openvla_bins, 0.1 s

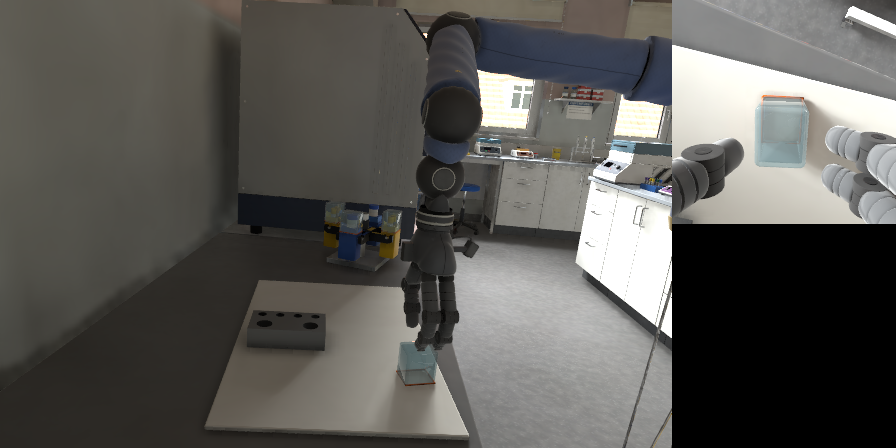R 147 178 816, -7 97 24, 20 25 -95, 58, tips 0 -41 177, 15 39 178, -15 40 178. Base. Camera 463, 7 -97 -24

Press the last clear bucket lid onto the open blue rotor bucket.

128 136 130 128 127 128 97 128 128 128 128 128 128 128 128 128 128 128 128
